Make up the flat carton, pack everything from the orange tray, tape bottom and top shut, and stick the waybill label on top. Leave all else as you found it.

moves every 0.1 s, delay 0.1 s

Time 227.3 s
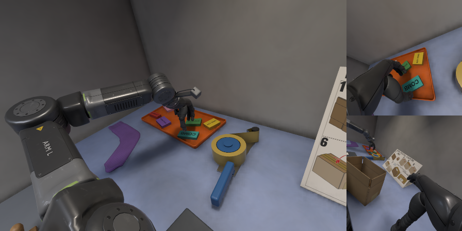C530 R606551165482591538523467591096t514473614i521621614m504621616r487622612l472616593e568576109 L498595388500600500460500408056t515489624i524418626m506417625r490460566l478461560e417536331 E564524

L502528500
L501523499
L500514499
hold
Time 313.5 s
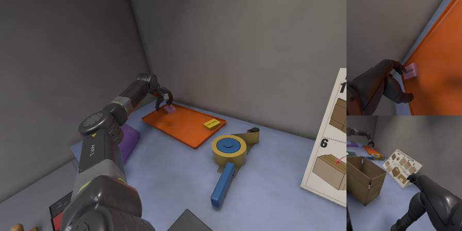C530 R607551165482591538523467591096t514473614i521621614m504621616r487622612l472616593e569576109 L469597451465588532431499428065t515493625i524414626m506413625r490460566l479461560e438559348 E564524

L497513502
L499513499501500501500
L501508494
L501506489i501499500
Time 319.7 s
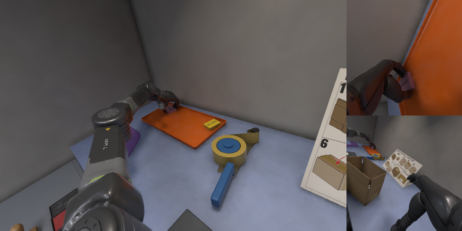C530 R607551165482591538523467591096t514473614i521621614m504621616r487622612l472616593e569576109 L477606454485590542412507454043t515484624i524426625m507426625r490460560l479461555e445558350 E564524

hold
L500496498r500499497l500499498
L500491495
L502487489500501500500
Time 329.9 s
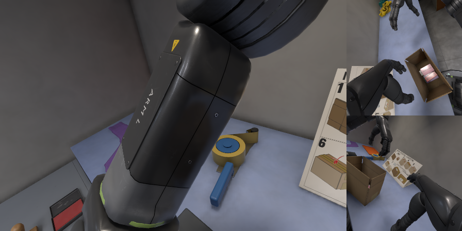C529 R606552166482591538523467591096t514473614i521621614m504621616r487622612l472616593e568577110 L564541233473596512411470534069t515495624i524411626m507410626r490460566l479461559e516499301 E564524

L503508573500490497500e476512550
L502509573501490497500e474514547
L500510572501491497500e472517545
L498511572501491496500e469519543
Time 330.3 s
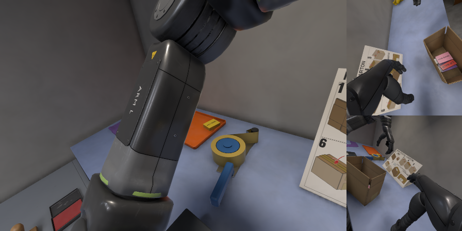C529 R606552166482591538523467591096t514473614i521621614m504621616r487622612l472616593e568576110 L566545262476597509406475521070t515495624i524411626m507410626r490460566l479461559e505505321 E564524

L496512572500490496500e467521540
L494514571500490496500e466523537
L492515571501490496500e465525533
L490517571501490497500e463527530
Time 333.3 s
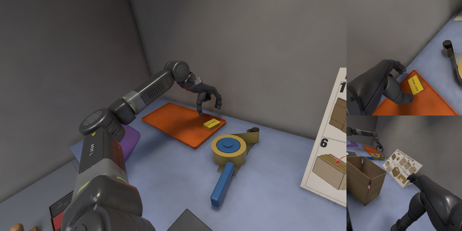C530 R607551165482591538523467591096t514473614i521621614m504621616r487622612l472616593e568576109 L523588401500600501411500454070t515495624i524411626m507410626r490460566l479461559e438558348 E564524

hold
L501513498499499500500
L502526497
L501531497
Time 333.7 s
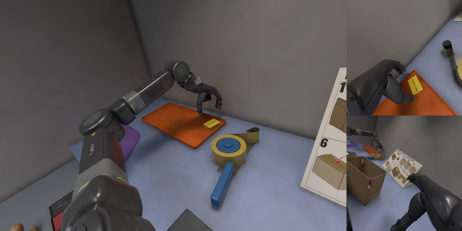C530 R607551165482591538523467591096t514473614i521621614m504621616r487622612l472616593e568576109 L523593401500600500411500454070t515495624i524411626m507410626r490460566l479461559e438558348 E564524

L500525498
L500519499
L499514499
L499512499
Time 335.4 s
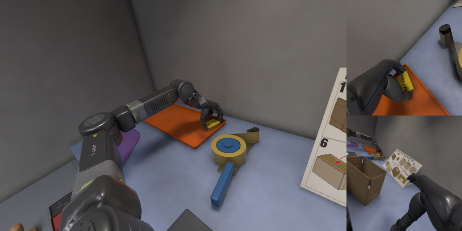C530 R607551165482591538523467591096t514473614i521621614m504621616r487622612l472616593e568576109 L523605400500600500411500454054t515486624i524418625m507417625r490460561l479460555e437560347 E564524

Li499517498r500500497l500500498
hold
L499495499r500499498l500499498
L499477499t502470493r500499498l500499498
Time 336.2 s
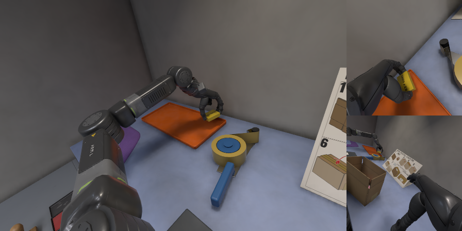C530 R607551165482591538523467591096t514473614i521621614m504621616r487622612l472616593e568576109 L526587395499600500410499456054t515487624i524418625m506417625r490458557l478458551e438558348 E564524

L519468457500507502500r500498499
L524473447500508503500
L526477442500509504500m500513498
L528479437499510504500
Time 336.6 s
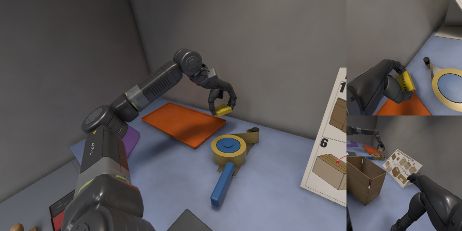C530 R607551165482591538523467591096t514473614i521621614m504621616r487622612l472616593e568576109 L534578377495600501407496465054t515487624i524418625m507417625r490457556l478458551e442555349 E564524

L528480435499510503500e521483504
L527480434499510503500e524478503
L525480434500510504500
L523481434500510504500
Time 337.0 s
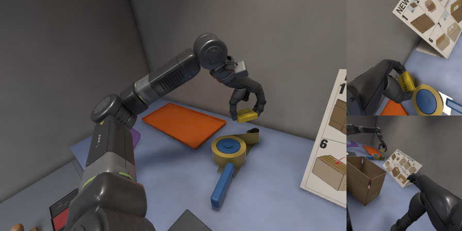C530 R607551165482591538523467591096t514473614i521621614m504621616r487622612l472616593e568576109 L546569347489599502403490480054t515487624i524418625m507417625r490457556l478458551e452547351 E564524

L522480433499510503500
L519480433499509503500
L518480432499510504500e538468494
L516480432499510504500
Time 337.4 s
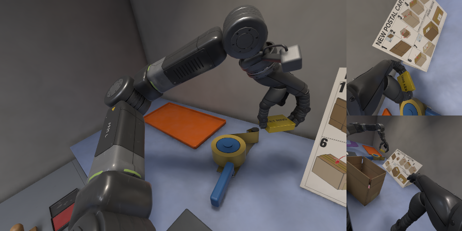C530 R606551165482591538523467591096t514473614i521621614m504621616r487622612l472616593e568576109 L552562323485599503401486491054t515487624i524418625m507417625r490457556l478458551e467536350 E564524

L515479430500510503500
L513481430500510503500
L511481430499510504500e544468478
L509482430499510504500e543468473
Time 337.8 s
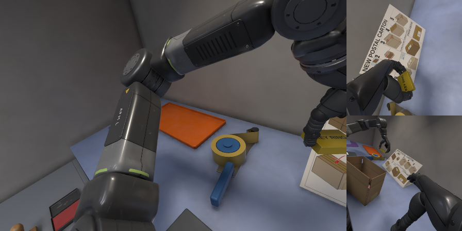C530 R606551165482591538523467591096t514473614i521621614m504621616r487622612l472616593e568576109 L558555295480598506402480505054t515487624i524418625m507417625r490457556l478458551e485523343 E564524

L507483430499510503500e541470469
L505485430499510503500e541474466
L504486430499510503500e540475462
L502487430500510503500e538477458
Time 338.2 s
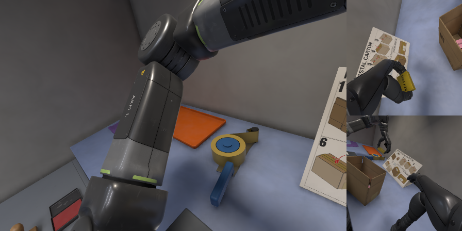C530 R606551165482591538523467591096t514473614i521621614m504621616r487622612l472616593e568576109 L560549267476597508405475519054t515487624i524418625m507417625r490457556l478458551e501511330 E564524

L500489429500510503500e536479454
L497490429499510504500e533482451
L496490428499510504500e531484448
L496491429499510503500e529488445
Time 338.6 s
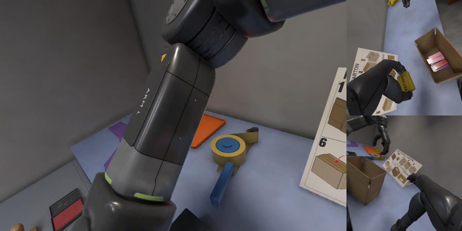C529 R606551166482591538523467591096t514473614i521621614m504621616r487622612l472616593e568576110 L560545234472595513411469533054t515487624i524418625m507417625r490457556l478458551e515504310 E564524

L496492429499510503500e526491442
L496499437499509503500e520495447
L496508448499507502500e510493454
L497524466499504501500e507497470
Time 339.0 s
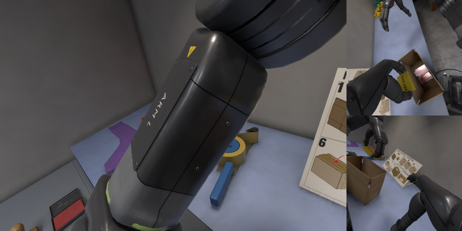C529 R606551166482591538523467591096t514473614i521621614m504621616r487622612l472616593e568576110 L558546210470594516417466544054t515487624i524418625m507417625r490457556l478458551e522500289 E564524

L497538482499502501500e509505486
L498549494t503473495m499514497e513512497
L499553499500500500500e515515501
L499553500500500499500e517518501
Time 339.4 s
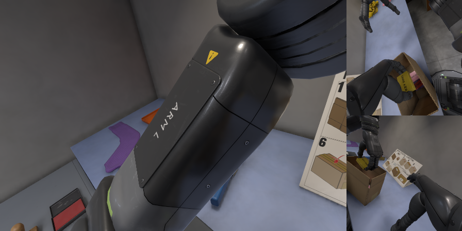C529 R606551166482591538523467591096t514473614i521621614m504621616r487622612l472616593e568576110 L558566207469594516417465545054t515487624i524418625m507418625r490457556l478458551e527504286 E564524

L499551500e516518500
L499546501e516519499
L499541501e518524501
L498533501e520529502
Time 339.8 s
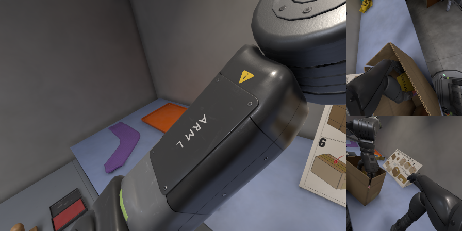C529 R606551166482591538523467591096t514473614i521621614m504621616r487622612l472616593e568576110 L558583207470594516417466545054t515487624i524418625m507418625r490457556l478458551e533512287 E564524

L498525500e517526502
L499512500e510516501
Le504506499
L499499501
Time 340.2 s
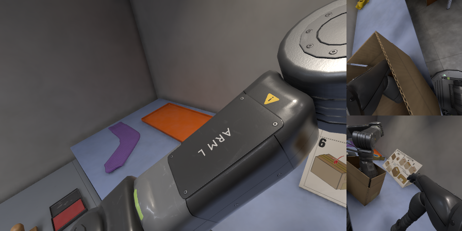C529 R606551166482591538523467591096t514473614i521621614m504621616r487622612l472616593e568576110 L558590207470594516417466545054t515487624i524418625m507418625r490457556l478458551e538519288 E564524

L499499501
hold
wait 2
L498499501
hold
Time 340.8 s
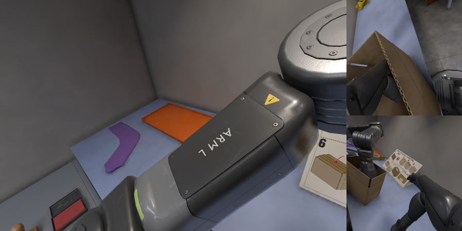C529 R606552166482591538523467591096t514473614i521621614m504621616r487622612l472616593e568576110 L558590207470594516417466545054t515487624i524418625m507418625r490457556l478458551e538519288 E564524

hold
L499499501
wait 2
Lt501486498i499507500m500507499
Lt501500500i500501500m500501500
Lt500501500i500499500m500499500
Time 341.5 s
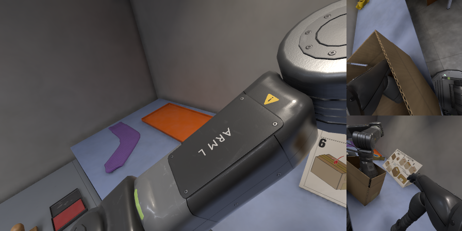C529 R606552166482591538523467591096t514473614i521621614m504621616r487622612l472616593e568576110 L558590207470594516417466545057t516489624i524417625m507417625r490457556l478458551e538519288 E564524

Lt500501500i500498500m500498500
Lt500501500i500498500m500498500
Lt500502500i500497500m500497500
Lt500508500i500494500m500493500r500502504l501502502
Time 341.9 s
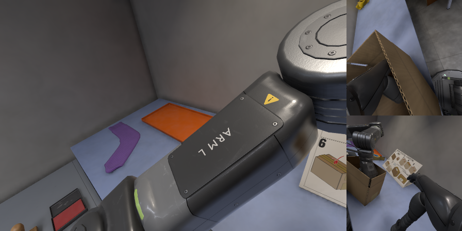C529 R606552166482591538523467591096t514473614i521621614m504621616r487622612l472616593e568576110 L558590207470594516417466545062t516491624i524414625m507414625r490457556l478458551e538519288 E564524

Lt499506500i500496500m500496500r500501503l500501502
Lr500502506l500502505
Lt499500500r500500504
L498491501t500499500r500500504
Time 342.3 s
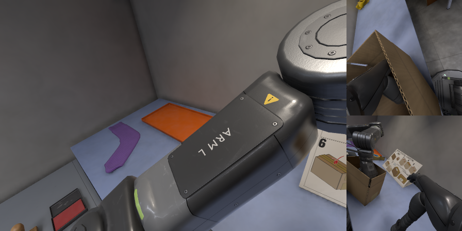C529 R606552166482591538523467591096t514473614i521621614m504621616r487622612l472616593e568576110 L558590207470594516417466545071t515496624i524411625m507410625r490459562l478460556e538519288 E564524

L498476501r500500502l501500502
L499461501r500500502
L499450501r500500502l500500502e488481498
L499445500l500500502e480471495
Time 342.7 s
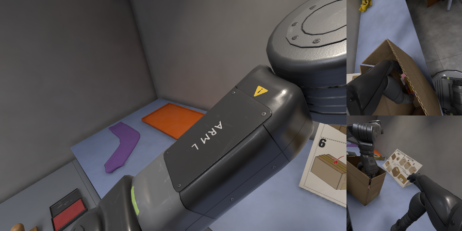C529 R606552166482591538523467591096t514473614i521621614m504621616r487622612l472616593e568576110 L558577207470594516417466545070t515495624i524411625m507410625r490459565l479461558e535515289 E564524

L498441500r500501501e482475494
L498441501
L499442504499499501500r500501501
L500450511496494503500
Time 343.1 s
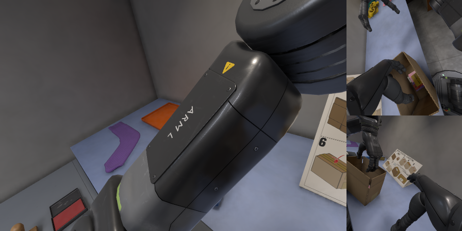C529 R606551166482591538523467591096t514473614i521621614m504621616r487622612l472616593e568576110 L558550208469594514417466544070t515495624i524411625m507410625r490460566l478461559e528506288 E564524

L500462523492487506500
L501474535487479510500e489502536
L502483545483473513500e486509550
L502490552481470514500e482515558
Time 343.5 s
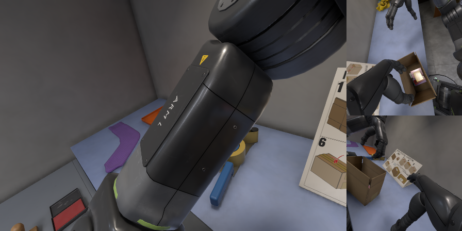C529 R606551166482591538523467591096t514473614i521621614m504621616r487622612l472616593e568576110 L559541221456588485412460524070t515495624i524411625m507410625r490460566l478461559e523506301 E564524

L501494556479468515500e476520561
L500496557479466516500
L499496557479466516500
L498496556479466516500
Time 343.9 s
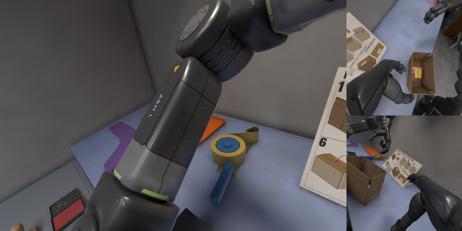C530 R606551166482591538523467591096t514473614i521621614m504621616r487622612l472616593e568576109 L559538240455570445416446500070t515495624i524411625m507410625r490460566l478461559e511515326 E564524

L498497555478466516500
L497498555478466516500e452526540
L497497554479466515500e449523533
L496497553479466515500e450522526
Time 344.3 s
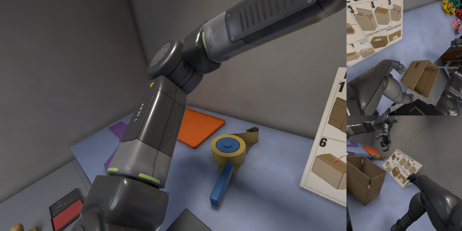C530 R606551165482591538523467591096t514473614i521621614m504621616r487622612l472616593e568576109 L560536263484536408438424482070t515495624i524411625m507410625r490460566l478461559e492527343 E564524

L496497553479466516500e451523521
L495497552479467516500e451522516
L495496552479466515500e453520511
L495496550478466515500e455518507
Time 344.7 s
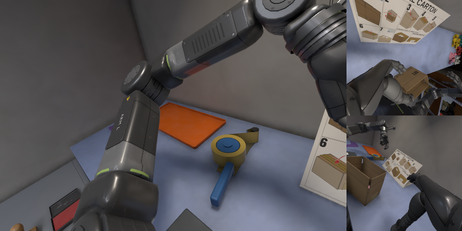C530 R606551165482591538523467591096t514473614i521621614m504621616r487622612l472616593e568576109 L560534284525508404466408484070t515495624i524411625m507410625r490460566l478461559e472535350 E564524

L495496550478466515500
L496497539483473513500
L497498520491486507500
L499498505
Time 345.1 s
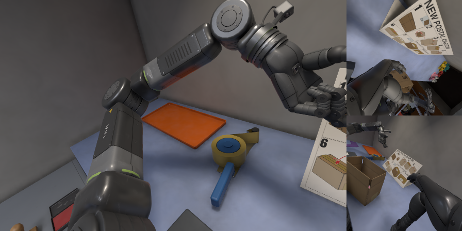C530 R607551165482591538523467591096t514473614i521621614m504621616r487622612l472616593e568576109 L561533297553495415483402495070t515495624i524411625m507410625r490460566l478461559e460541351 E564524

hold
hold
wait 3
L499499499
hold
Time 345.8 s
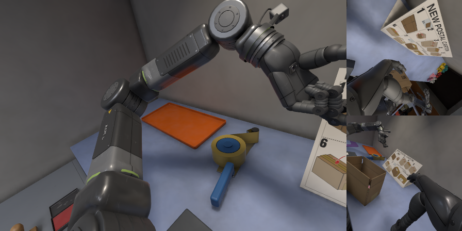C530 R607551165482591538523467591096t514473614i521621614m504621616r487622612l472616593e568576109 L561533297553495415483402495070t515495624i524411625m507410625r490460566l478461559e460541351 E564524

hold
L498499500
hold
R498498500 L498498500
R497492499e500496501 L497492499e503502501
R497483499e500487502 L496483499e506501502
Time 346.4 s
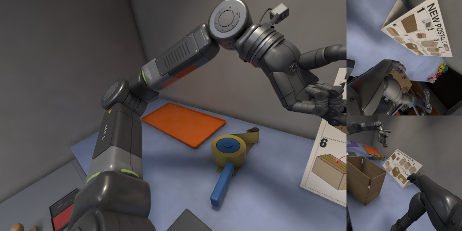C529 R607551166482591538523467591096t514473614i521621614m504621616r487622612l472616593e569577110 L561532297552495415482402495070t515495624i524411625m507410625r490460566l478461559e461543352 E564524

R497474499501500499500e500479503 L496474499501500499500e509497501
R497471499e500474503 L497470499e511493500
R498473500e500475504 L499474500e510491499
R500476501e500476504 L500477501e508489498
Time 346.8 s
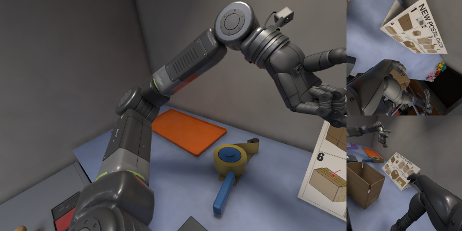C528 R612550168483591538523466591096t514473614i521621614m504621616r487622612l472616593e574577113 L567531299552496415481402494070t515495624i524411625m507410625r490460566l478461559e472550355 E564524

R501479501e499478504 L501480501e507490497
R501481501499500500500e498479504 L501482501e507491497
R501487501e497484504 L501488501499500501500e506495497
R501495501499500501500 L501495501e507503498
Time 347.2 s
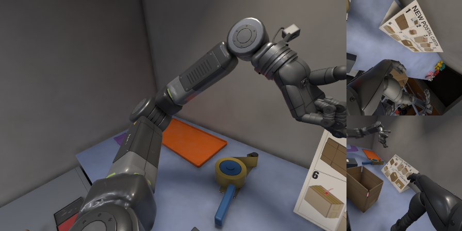C527 R619555171482591538524467591096t514473614i521621614m504621616r487622612l472616593e580581118 L574537303552495415482402495070t515495624i524411625m507410625r490460566l478461559e482558357 E564524

Le507505499
hold
hold
hold
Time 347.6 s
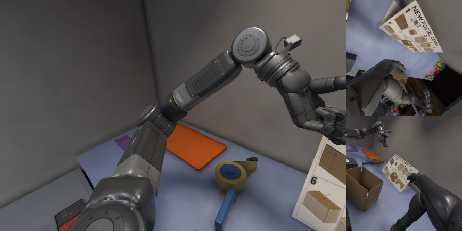C527 R619556171482591537524467591096t514473614i521621614m504621616r487622612l472616593e580581118 L575537303552495415483402495070t515495624i524411625m507410625r490460566l478461559e483560357 E564524

hold
E492503
E471509
E440517
